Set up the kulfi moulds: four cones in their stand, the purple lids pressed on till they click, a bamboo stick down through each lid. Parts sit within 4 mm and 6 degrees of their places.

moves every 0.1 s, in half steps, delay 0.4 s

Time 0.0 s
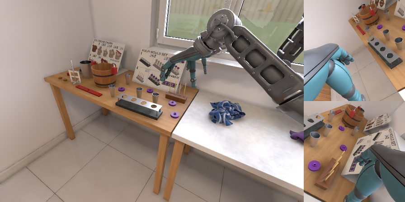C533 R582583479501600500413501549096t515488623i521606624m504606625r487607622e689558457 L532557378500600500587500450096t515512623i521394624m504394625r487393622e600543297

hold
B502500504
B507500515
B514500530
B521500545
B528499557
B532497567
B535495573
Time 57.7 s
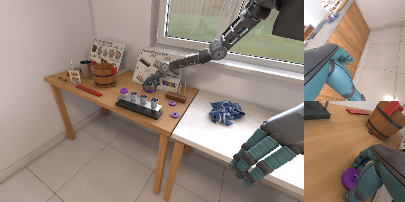C533 R508638507500600500401500512061t515509624i524586625m506586625r490540566e608548484 L557557292500600500597500523096t515512623i521394624m504394625r487393622e663543279

Rt500506500i500495500m500495500
Rt500505500i500495500m500495500
Rt500501500i500499500m500499500
Rt500513499i499494500m500494499r500500499
Rt502530493i499486497m500486496r500500497
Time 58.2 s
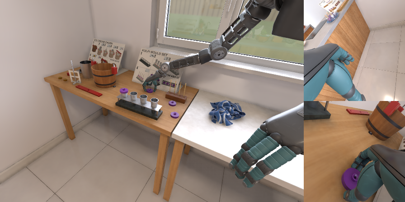C533 R508638506500600500401500512056t515511624i524582625m506583625r490540566e608548484 L557557292500600500597500523096t515512623i521394624m504394625r487393622e663543279

Rt504544485i498477495m499478493
Rt503537488i498480496m499481494r500500497
Rt502529492i498485497m500486496r500500497
Rt501521496i499489499m501490498
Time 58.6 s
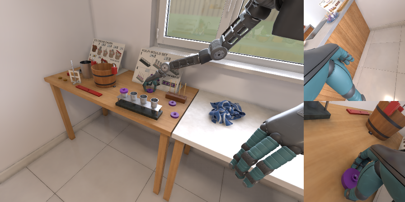C533 R508638506500600500401500512048t515516624i523579626m506579625r490540566e608548484 L557557292500600500597500523096t515512623i521394624m504394625r487393622e663543279

Rt501513497i499493499m501493498r500500497
R498496499t500509498i499495499m500495499
R496474494500496500500t500506499i499496499m500497499r500501497
R493452483500492500500t500504500i500498500m500498500
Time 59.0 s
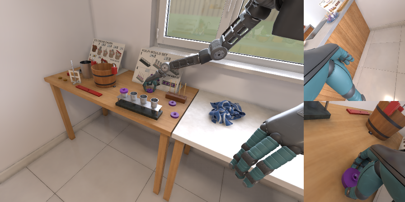C533 R508638506500600500401500512045t515518624i524578625m505578625r490540562e608548484 L557557292500600500597500523096t515512623i521394624m504394625r487393622e663543279

R481438456500484500500t500507499i500496500m500496499r500501498
R468436426500476500500t501513498i499494500m500494499r500501499
R457440408500472500500t501518497i499491499m500491498r500501499
R455448403500472500500t501518497r500501499
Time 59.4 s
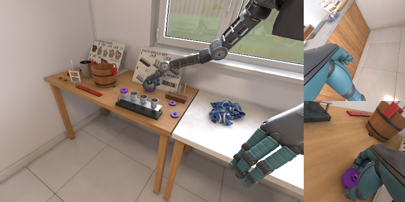C533 R507634505500600500401500510048t515516624i524579625m506579625r490541558e609548484 L557557292500600500597500523096t515512623i521394624m504394625r487393622e663543279

R457452401500474500500t501520497i499489499m500489498
R455452401500474500500t501518497m500490498
R455452401500472500500t501516498i499490499m500491499
R455452401498472499500t501513498i499493499m500493499
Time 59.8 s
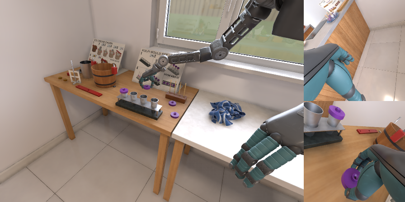C533 R500622490500600500400500494046t515517624i524578625m506578625r490542557e610548485 L557557292500600500597500523096t515512623i521394624m504394625r487393622e663543279

R455452401497472501500t500510499i499495499m500495499
R456454403497474501500t500508499i499496499m500497499
R464460418500478500500t500506499i500497499r500500501
R472468434500482500500i500497500
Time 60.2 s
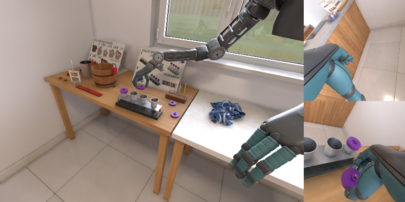C533 R491612470500600501403500474046t515516624i524577626m506578625r490543556e602547481 L557557292500600500597500523096t515512623i521394624m504394625r487393622e663543279

R485482463500490500500t501510499i500495500m500495499
R494494487t501515498i499493499m500493499
R500500500t501517498i499491499m500492499
Rt501516498i499492499r500500499
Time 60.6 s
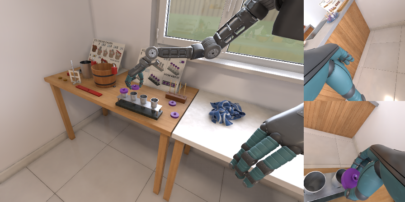C533 R482603451500600500409500458048t515515624i524578625m506578625r490543557e592544475 L557557292500600500597500523096t515512623i521394624m504394625r487393622e663543279

Rt501514498i499493499m500493498
Rt501511498i499494499m500495498
R502510501t500507499i499496500m500497499
R503530499t500506500i499497500r500500501
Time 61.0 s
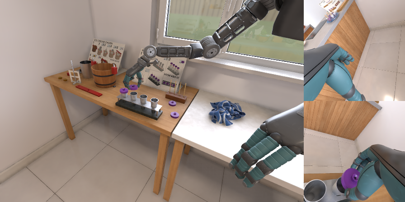C533 R481602448500600500410500455046t515516624i524578625m506578625r490543557e589543473 L557557293500600500597500523096t515512623i521394624m504394625r487393622e663543279

R505542497t500509499i499496499m500496499
R503540499t501512498i499494499m500495499
R500532500t501513498r500500499
R499524502t501514498i499493499m500494499
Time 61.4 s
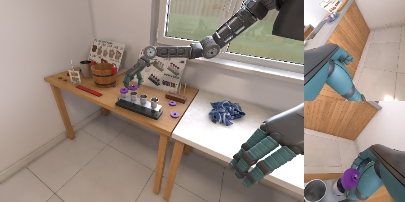C533 R481603448500600500410500456047t515516624i524578625m506578625r490543556e589543472 L557557292500600500597500523096t515512623i521394624m504394625r487393622e663543279

R500516500
hold
hold
R500500500
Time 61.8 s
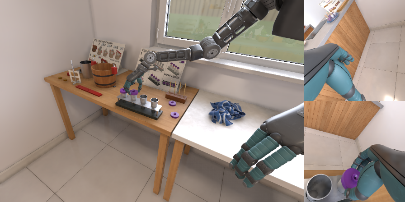C533 R482611448500600500410500456047t515516624i523578625m506578625r490543557e589544470 L557557292500600500597500523096t515512623i521394624m504394625r487393622e663543279

hold
R502506501t502525495i499487498m500488497r500500501
R506514500500498500500t504541487i498479496m500480494
R508520501t505549480i498474493m500476491
R513526500
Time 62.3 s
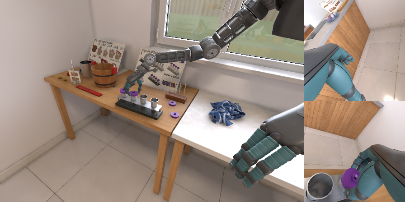C533 R482612448500600500410500456047t515516624i523578625m506578625r490543556e589544470 L557557292500600500597500523096t515512623i521394624m504394625r487393622e663543279

R515528501i497473493m500475491r500500499
Rt505549479i497474493
hold
hold
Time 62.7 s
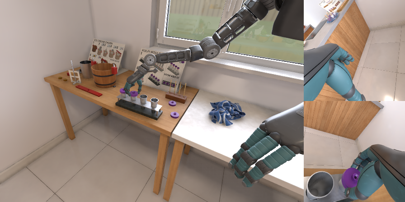C533 R482613448499600500411499455044t515518624i524577625m506577625r490543557e589544470 L557557293500600500597500523096t515512623i521394624m504394625r487393622e663543279

hold
R507510498t502527493i498487498m500487497
R501498498t500499500i499500500m500499500
R499496497t500498500i500502500m500502500
Rt500497500i500504500m500504500
